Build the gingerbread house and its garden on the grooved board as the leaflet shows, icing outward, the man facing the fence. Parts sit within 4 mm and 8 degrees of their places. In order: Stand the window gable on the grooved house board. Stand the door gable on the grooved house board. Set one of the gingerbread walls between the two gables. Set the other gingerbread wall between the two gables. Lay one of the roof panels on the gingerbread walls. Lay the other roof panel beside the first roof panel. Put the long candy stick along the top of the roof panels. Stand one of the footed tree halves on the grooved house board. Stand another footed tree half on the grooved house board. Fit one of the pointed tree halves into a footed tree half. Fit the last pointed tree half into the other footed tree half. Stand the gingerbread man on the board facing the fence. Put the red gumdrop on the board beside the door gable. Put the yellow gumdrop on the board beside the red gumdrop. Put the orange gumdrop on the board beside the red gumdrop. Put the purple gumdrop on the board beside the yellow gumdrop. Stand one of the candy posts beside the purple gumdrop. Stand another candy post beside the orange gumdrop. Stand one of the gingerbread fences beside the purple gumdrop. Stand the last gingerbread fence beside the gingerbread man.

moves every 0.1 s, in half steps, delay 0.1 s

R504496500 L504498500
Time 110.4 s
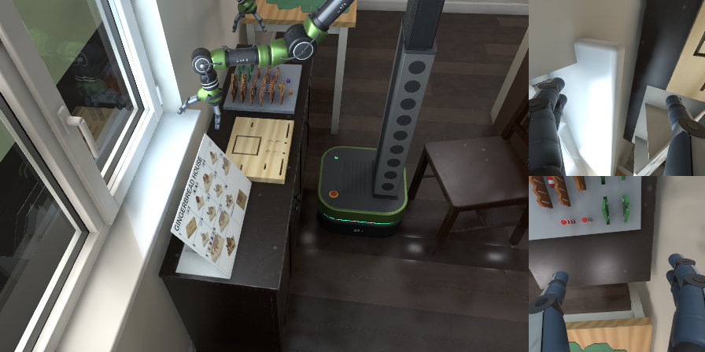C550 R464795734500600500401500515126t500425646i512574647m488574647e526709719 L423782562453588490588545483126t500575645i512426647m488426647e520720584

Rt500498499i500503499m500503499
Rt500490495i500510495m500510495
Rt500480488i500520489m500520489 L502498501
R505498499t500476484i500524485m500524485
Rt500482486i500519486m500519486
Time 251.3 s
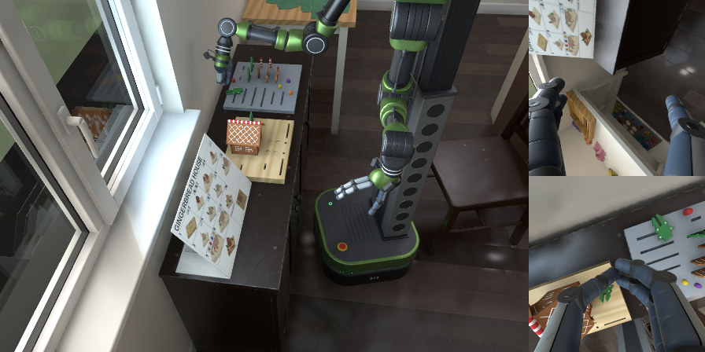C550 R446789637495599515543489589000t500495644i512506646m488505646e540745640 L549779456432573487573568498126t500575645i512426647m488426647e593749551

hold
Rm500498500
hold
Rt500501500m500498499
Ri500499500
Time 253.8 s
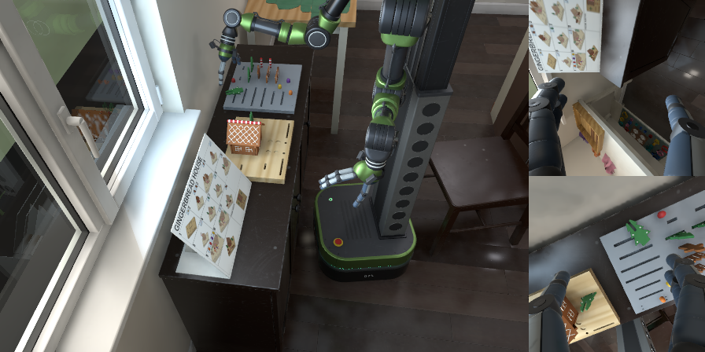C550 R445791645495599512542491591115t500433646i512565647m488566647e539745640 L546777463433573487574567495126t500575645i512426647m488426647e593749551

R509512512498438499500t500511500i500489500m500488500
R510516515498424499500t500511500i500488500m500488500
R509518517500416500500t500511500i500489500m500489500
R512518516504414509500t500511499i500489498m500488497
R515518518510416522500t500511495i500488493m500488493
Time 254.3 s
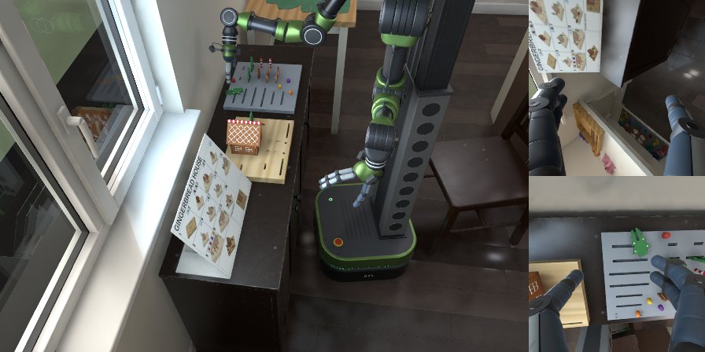C550 R446794648491599509501491600085t500448646i512550647m488550647e536743642 L546777463433573487574567495126t500575645i512426647m488426647e593749551

R518520517519420532500t500512489i500487488m500487487
R518520517526422536500t500511486i500495493m500495493
R514520515530420531500t500504493i500496493m500497493
R513518514532420528500t500501497i500500499m500501499
R511518513535418520500t500502501i500497498m500497498
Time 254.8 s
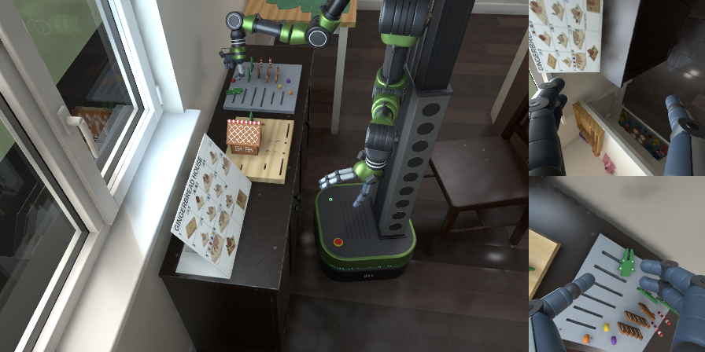C550 R448799652465593510446471579053t500464633i512535635m488534634e543746641 L546777463433573487574567495126t500575645i512426647m488426647e593749551

R511516513536416514500t500502498i500499497m500499498
R509514512537416508500t500502499i500499499m500498499
R509514512536416502500t500504499i500498500m500497500
R509514512534414497500t500499499i500500499m500500499
R508514514531414490500
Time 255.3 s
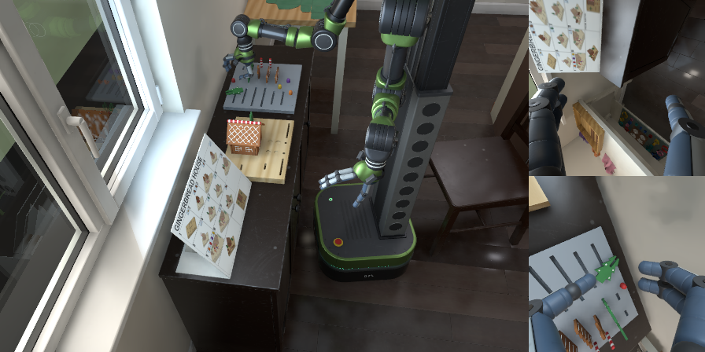C550 R449802655451587506417452527047t500468632i512533634m488532633e547748639 L546777463433573487574567495126t500575645i512426647m488426647e593749550

R508514514530414485500t500498499
R505512515528416479500
R505514515526418471500
R505514515523420465500
R505514515519422455500
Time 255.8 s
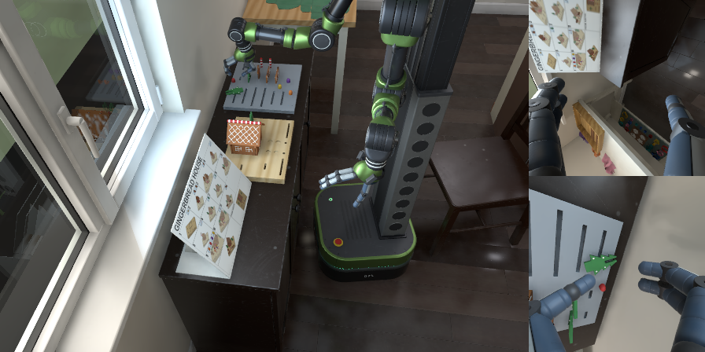C550 R451805658462593497414464465050t500466631i512533632m488533632e541745639 L546777463433573487574567495126t500575645i512426647m488426647e593749551

R505514515514426448500
R504514516512426451500
R506516517509424461500
R509518517507418476500
R511518518505412487500
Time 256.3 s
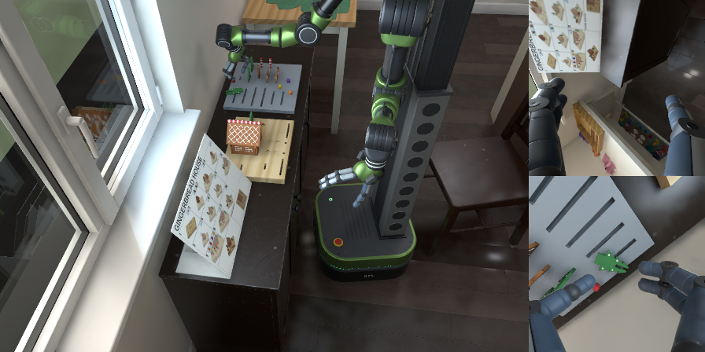C550 R452809661495600495439493421050t500466631i512533632m488533632e529739639 L545777463433573487574567495126t500575645i512426647m488426647e593749551

R512518516505410496500
R511518518503408502500
R506524517502408504500
R496534519502412504500
R476552518502432504500
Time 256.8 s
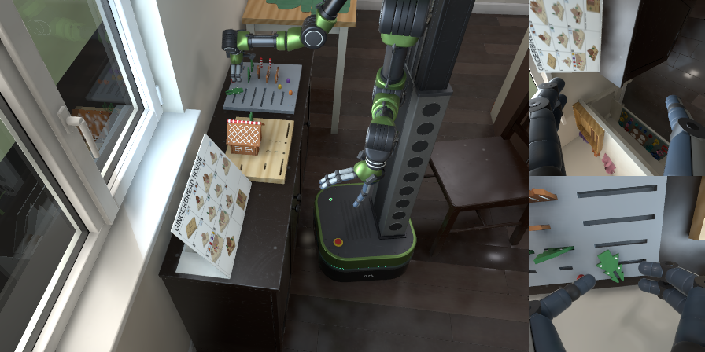C550 R453814665501600496499496400050t500466631i512533632m488533632e538744638 L546777463433573487574567495126t500575645i512426647m488426647e593749551

R454568515501456503500
R455568511501478503500
R467558504
R487538502
hold
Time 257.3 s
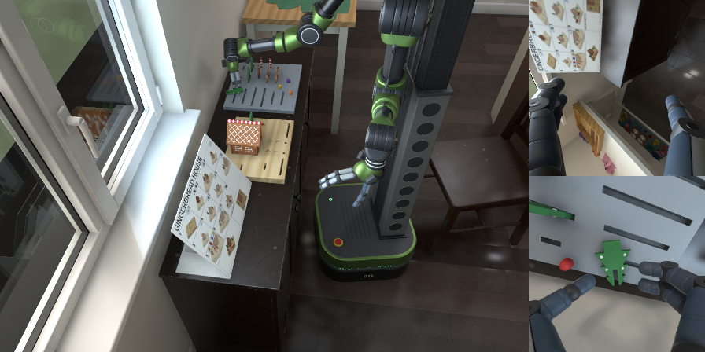C550 R446826667501600497525497403050t500466631i512533632m488533632e530740640 L545777463433573487574567495126t500575645i512426647m488426647e593749551

hold
R503498499500500500500
hold
hold
hold
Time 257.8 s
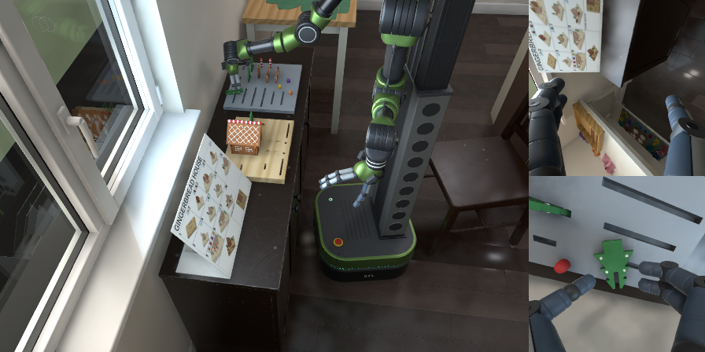C550 R446828667501600497525497403050t500466631i512533632m488533632e529739640 L546777463433573487574567495126t500575645i512426647m488426647e593749551

hold
R499512502
R498528503499500502500
R498540503
R502542501
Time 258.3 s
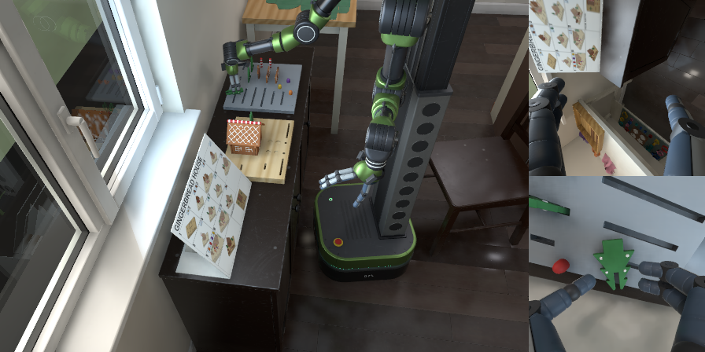C550 R445830667501600497525497403050t500466631i512533632m488533632e528738640 L546777463433573487574567495126t500575645i512426647m488426647e593749551

R502534501
R503524499
hold
hold
hold
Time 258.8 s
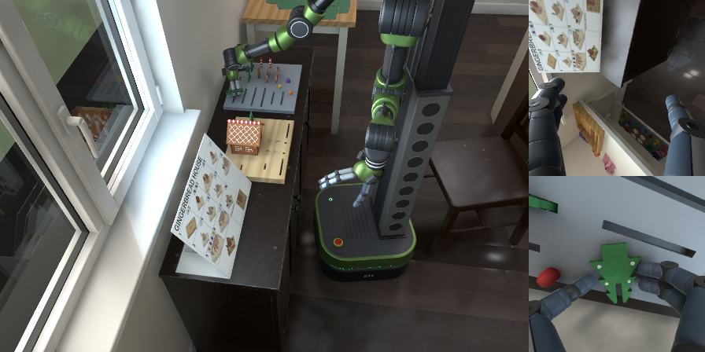C550 R445836668500600497525497403049t500466631i512533632m488533632e522734641 L546777463433573487574567495126t500575645i512426647m488426647e593749551

Rt500504499i500496499m500496499
Rt500505499i500495499m500495499
R501500498
Rt500506499i500496499m500494499
Ri500494500m500494500
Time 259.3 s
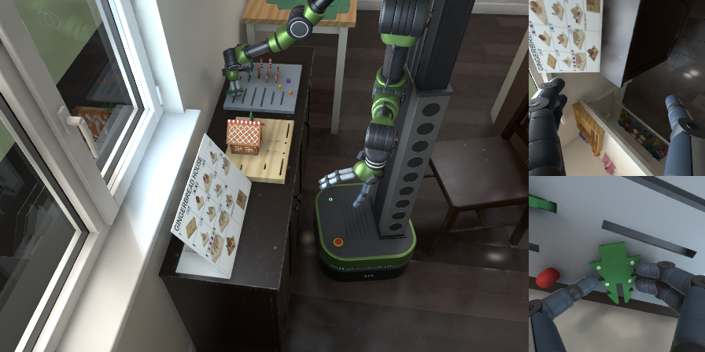C550 R445837667500600497525497403041t500470630i512529631m488528631e522734641 L546777463433573487574567495126t500575645i512426647m488426647e593749551

Rt500505500m500495500
Rt500499500i500495500m500500499
Rt500502499i500499499m500499499
Rt500504498i500498498m500497498
Rm500497499
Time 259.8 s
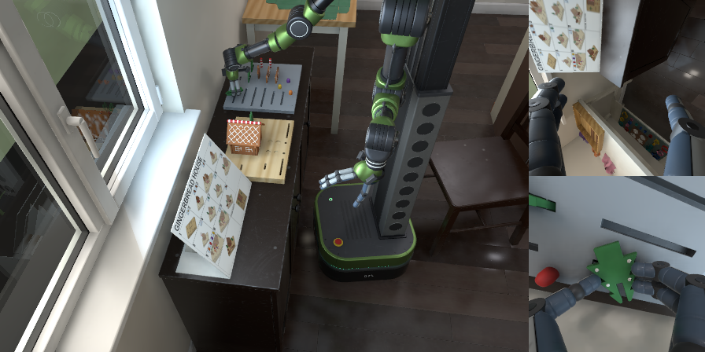C550 R445837667500600496525497403034t500474629i512525630m488525630e522734641 L546777463433573487574567495126t500575645i512426647m488426647e593749551

Rt500503499i500499499
Rm500498500
hold
Ri500499500
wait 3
R504500500
hold
hold
R503496502m500497499
R503494502i500498500
R502488501i500499500
R500484500t500502500
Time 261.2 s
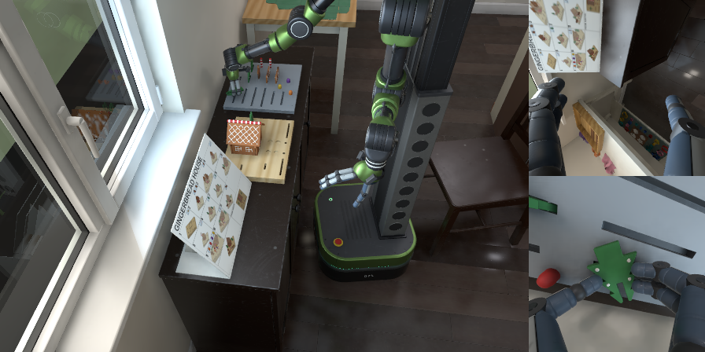C550 R446836668500600496525496403032t500475629i512524630m488524630e523735641 L546777463433573487574567495126t500575645i512426647m488426647e593749551

R501480498t500502500i500499500
R503476499
R503474499
R503474499t500502499i500499499
R503480499
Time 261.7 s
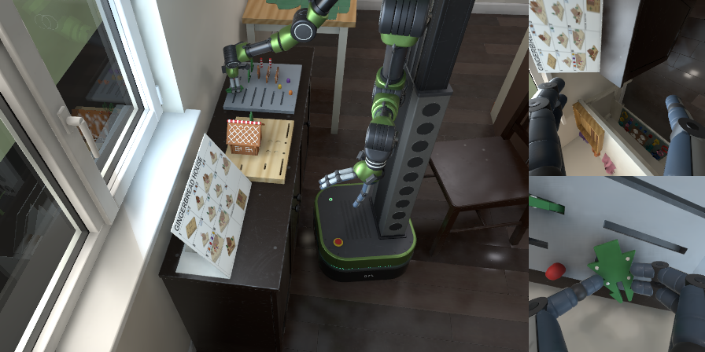C550 R445832668500600496525497403031t500476629i512523630m488524630e527737641 L546777463433573487574567495126t500575645i512426647m488426647e593749551

Rt500503499m500497500
Ri500499500
hold
Ri500498500m500497499
hold
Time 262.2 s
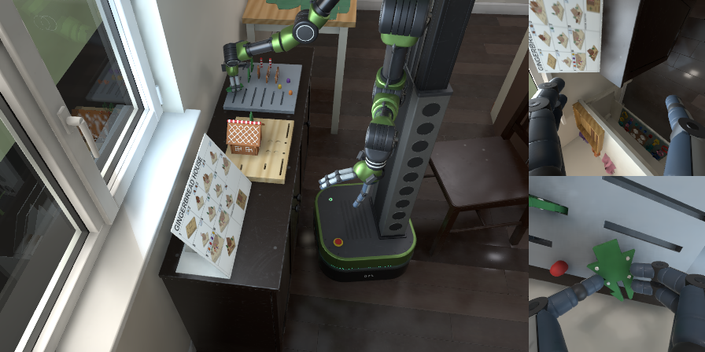C550 R446831668500600496525497403030t500476629i512523630m488524631e528738640 L546777463433573487574567495126t500575645i512426647m488426647e593749551

R506498497502506501500
R514496492502518501500m500496498
R526496483500536500500
R540496475500552500500
R551496467500568500500t500503499
R559496462501578498500
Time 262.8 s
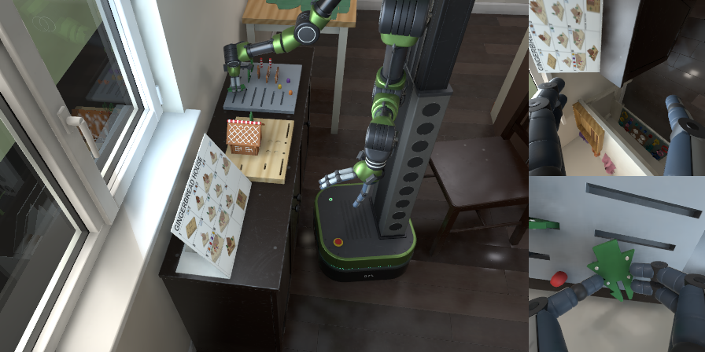C550 R449830666499600497509497400030t500476629i512523630m488523631e529739639 L546777463433573487574567495126t500575645i512426647m488426647e593749551

R562496460501584498500t500504499
R566496457501586498500
R566496457501588498500
R565496459499588497500
R565494459496588502500
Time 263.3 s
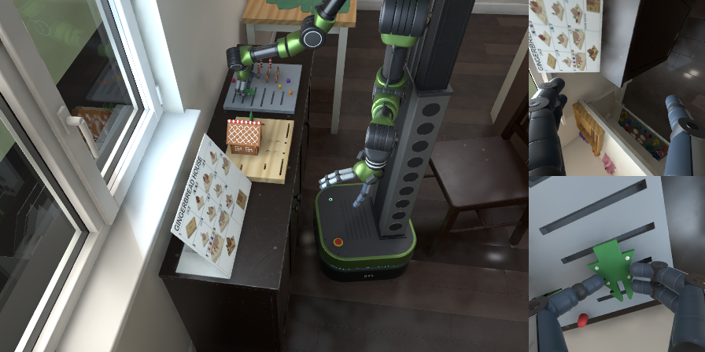C550 R462830657497600499448498415030t500476629i512523630m488523631e536743636 L546777463433573487574567495126t500575645i512426647m488426647e593749551

R568496458496584511500
R571496458492582521500
R571496458492580530500
R569496461490580533500
R566496462487580530500
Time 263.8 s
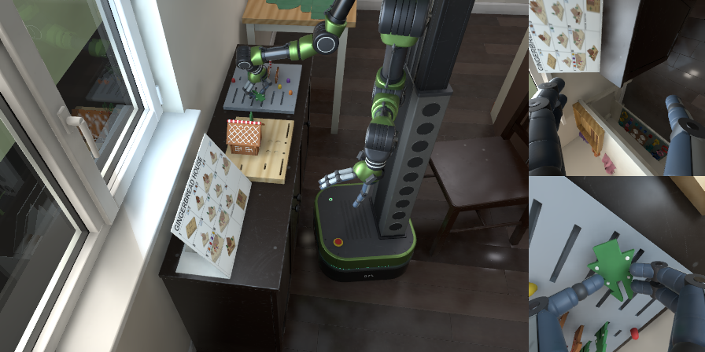C550 R476829649484599499410485459030t500476629i512523630m488523631e555751635 L546777463433573487574567495126t500575645i512426647m488426647e593749551

R560496463485582522500
R558496464485584514500
R555498465482586508500
R555498465480586502500
R555496465480584495500
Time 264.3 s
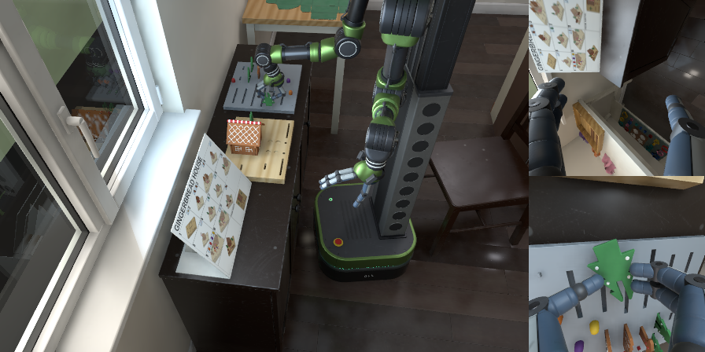C550 R487828641472596504406472518030t500476629i512523630m488523631e572753633 L546777463433573487574567495126t500575645i512426647m488426647e593749550

R558496464478584490500
R558496464479582484500
R560496463481582477500
R560494461481582473500
R566496457482582471500
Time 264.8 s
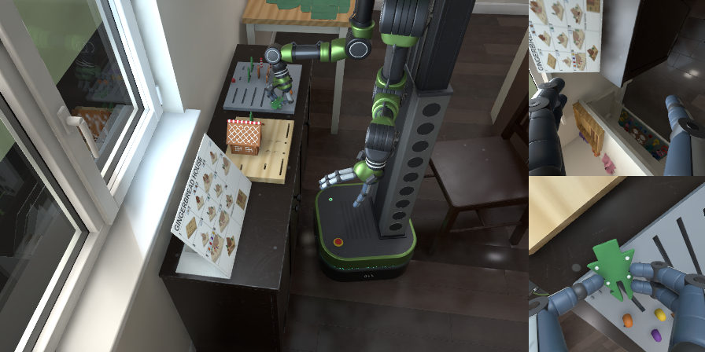C550 R499828634484599504431486571030t500476629i512523630m488523631e581754632 L546777463433573487574567495126t500575645i512426647m488426647e593749550

R567496456486582476500
R569496457490584485500
R568496458494584494500
R565496459496586500500
R559502462497578501500
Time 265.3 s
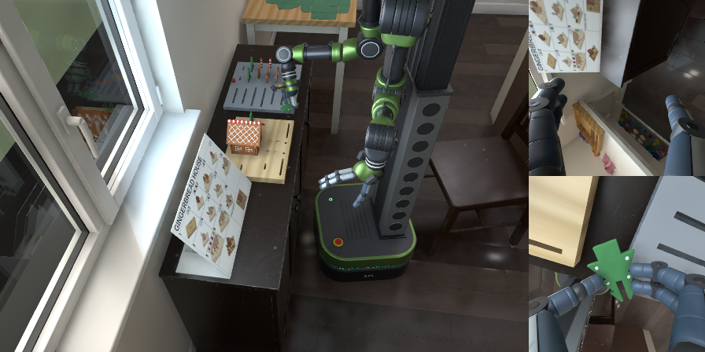C550 R512827626498600501476498597030t500476629i512523630m488523631e592753631 L545777463433573487574567495126t500575645i512426647m488426647e593749550

R550512469499566502500
R535522479499546502500
R520526489499526502500
R509522496
R503514499
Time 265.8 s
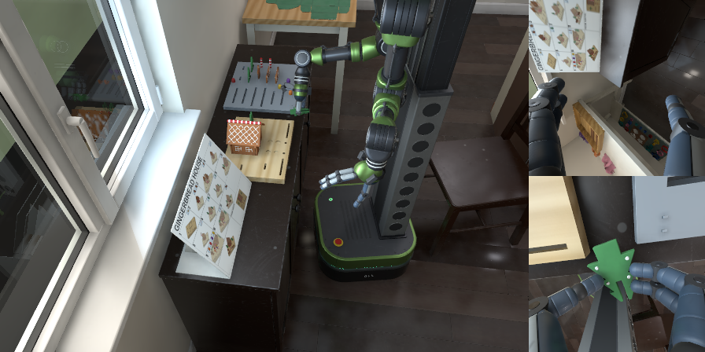C550 R521830620498600501520499598030t500476629i512523630m488523631e608749630 L546777463433573487574567495126t500575645i512426647m488426647e593749550

hold
hold
hold
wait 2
R499500502
hold
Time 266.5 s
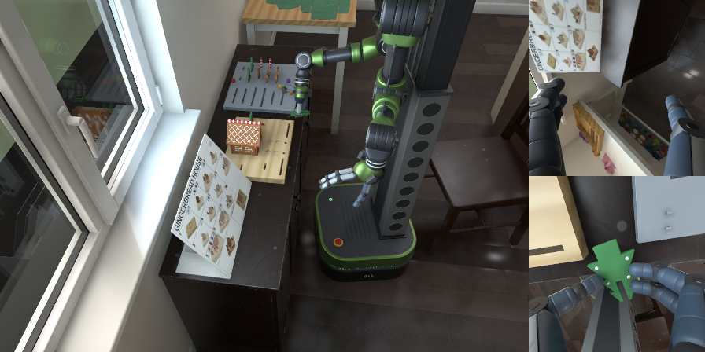C550 R521832620498600501520500598030t500476629i512523630m488523631e608749630 L546777463433573487574567495126t500575645i512426647m488426647e593749550

hold
R500500500
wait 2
R500512500
R500522500
R501530498500502500500
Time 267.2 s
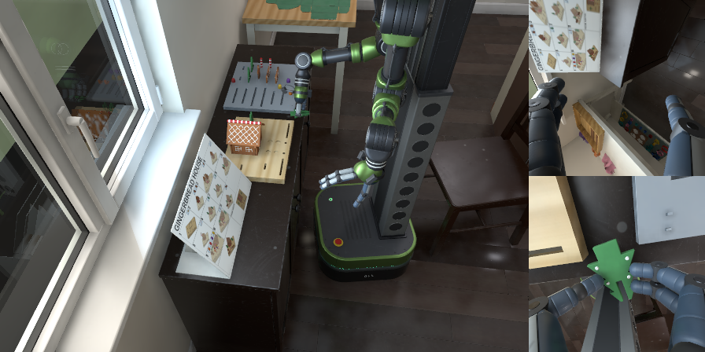C550 R521833620498600501520500598030t500476629i512523630m488523631e607749630 L546777463433573487574567495126t500575645i512426647m488426647e593749550

R501532498
R501530498
R500526500
R500518500
R502514501t500503498i500499500m500498500
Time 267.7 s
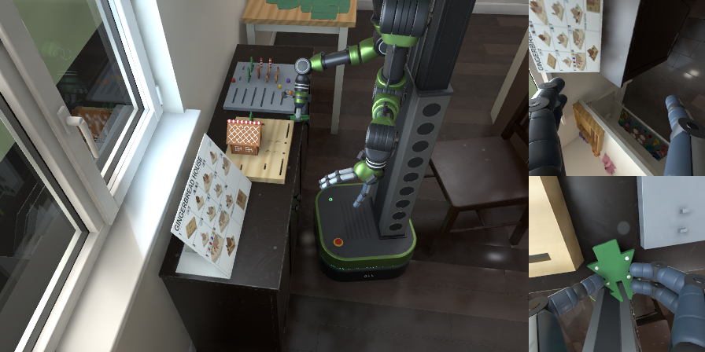C550 R521839620498600501521499598030t500476629i512523630m488523631e605750630 L546777463433573487574567495126t500575645i512426647m488426647e593749550

Rt500501499m500499500
R503504499t500499500i500501500m500501500
Rt500497501i500502500m500502500
Rt500496501i500504500m500504500
Rt500493500i500507500m500507500
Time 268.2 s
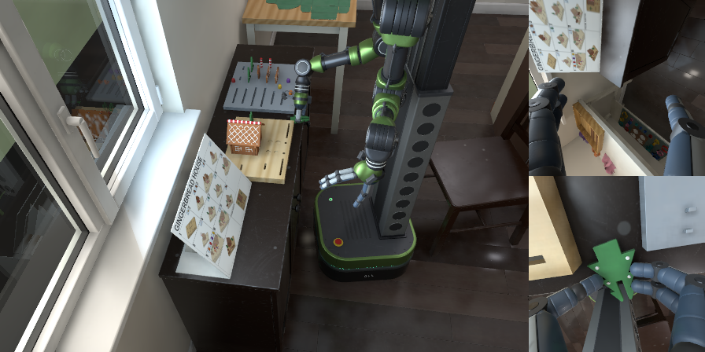C550 R521840620498600501521500598034t500474630i512525631m488525631e605750630 L546777463433573487574567495126t500575645i512426647m488426647e593749550

Rt500494500i500506500
hold
hold
Ri500501500
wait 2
R500484500
R502470501
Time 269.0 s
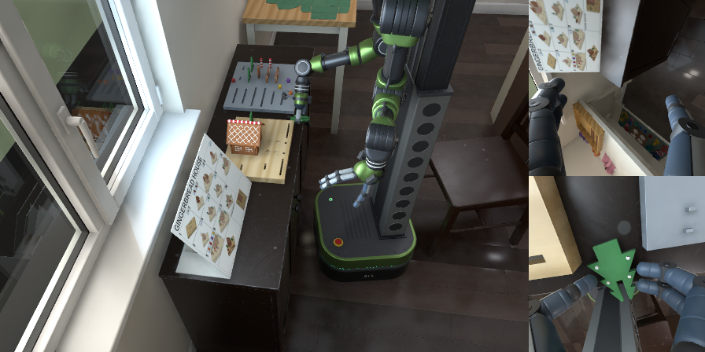C550 R521840620498600501521500598045t500468630i512531631m488531631e605750630 L546777463433573487574567495126t500575645i512426647m488426647e593749550

R502456501
R502452501
R500452500
R500458500
R501472498
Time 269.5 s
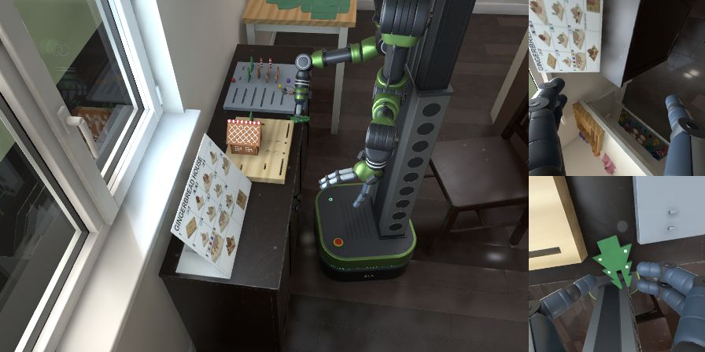C550 R521833620498600501521500598045t500468630i512531631m488531631e607749630 L546777463433573487574567495126t500575645i512426647m488426647e593749550

hold
hold
R502498501
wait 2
Rt500496502i500503502m500503502
Rt500479509i500520509m500519509
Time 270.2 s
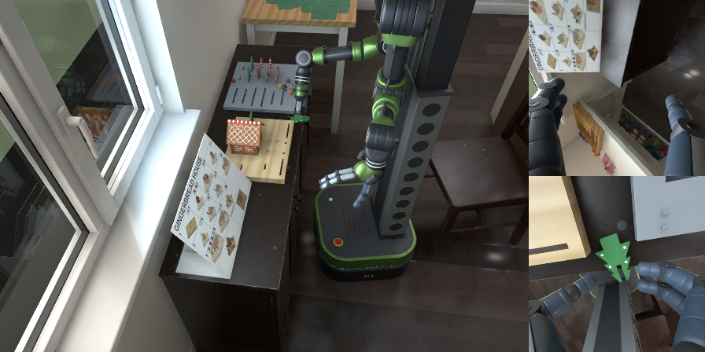C550 R521829620498600501521500598046t500468630i512531631m488531631e608749630 L546777463433573487574567495126t500575645i512426647m488426647e593749550

R500500500t500456509i500546509m500546509
Rt500443498i500561497m500561497
Rt500453490i500550488m500550488
hold
Rt500488493
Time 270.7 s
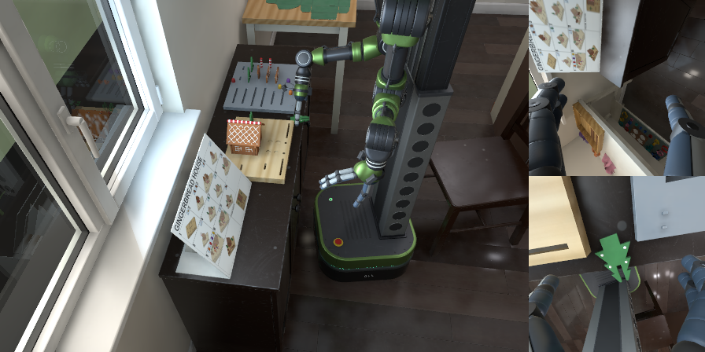C550 R521829620498600501521500598126t500405632i512596632m488596633e608749630 L546777463433573487574567495126t500575645i512426647m488426647e593749550

Rt500495496
Rt500497498
Rm500501499 B500500496
B500500484
B500501468
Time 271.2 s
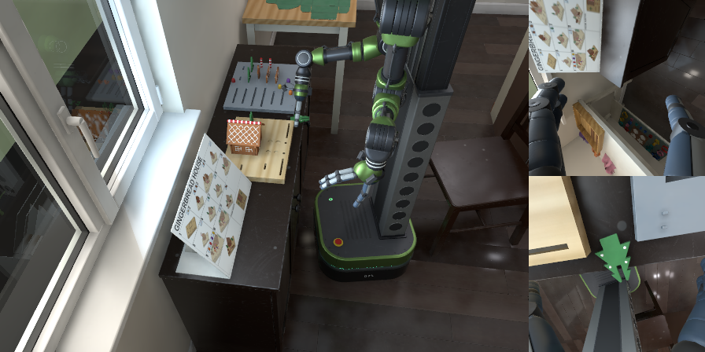C550 R521829620498600501522500598126t500397627i512600630m488602629e609749630 L545777463433573487574567495126t500575645i512426647m488426647e593749550

B501501452
B501501440
B501501432
B500501430
B500501433
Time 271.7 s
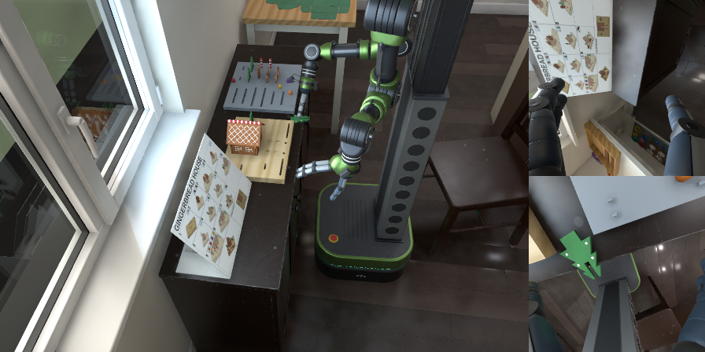C550 R531829635498600501541500591126t500397627i512600630m488602629e620749627 L522777477432573501571567480126t500575645i512426647m488426647e586749553

B500501441
B501501453
B501501468
B500500485
hold
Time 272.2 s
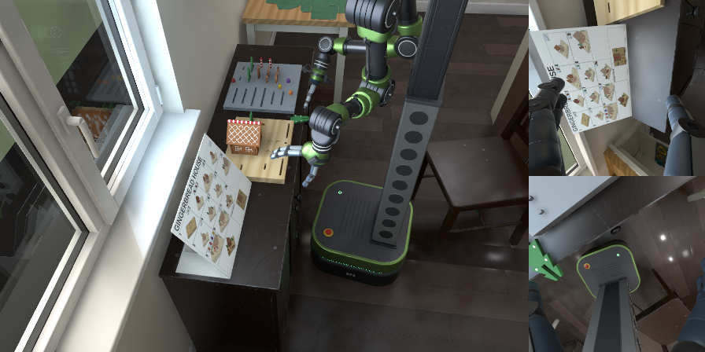C550 R542829646498600501556500583126t500397627i512600630m488602629e627749623 L506777492433573513567567468126t500575645i512426647m488426647e583749555

hold
hold
hold
hold
hold
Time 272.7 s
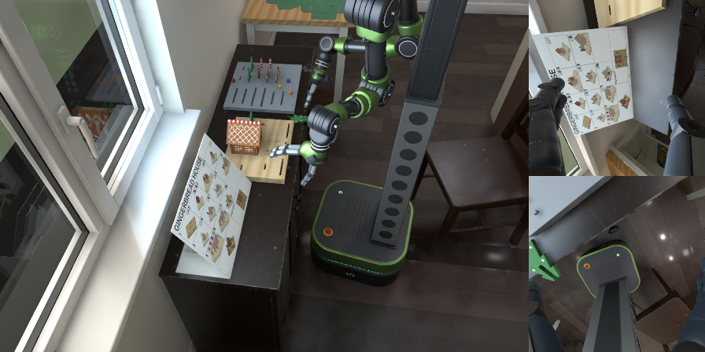C550 R542829646499600502556500583126t500397627i512600630m488602629e627749623 L506777492433573513567567468126t500575645i512426647m488426647e583749555

R500504500 L500504500
R500516500e500516500 L500516500e500516500
R500534500e500534500 L502532501e500534500
R503548499e500550500 L502548501e500550500
R502550501e501554498 L503550499e498556499
R502542501e501546498 L501544498e498548499
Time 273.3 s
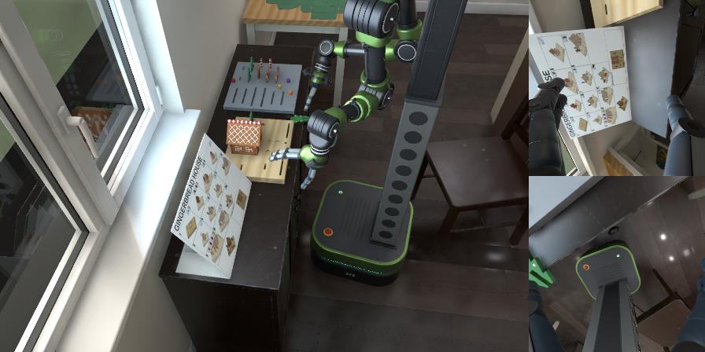C550 R542836646499600502556500583126t500397627i512600630m488602629e627756623 L506784492433573513567567468126t500575645i512426647m488426647e583755555

R500526500
hold
hold
hold
hold
R503490518501496498500t500509506i500490506m500490506
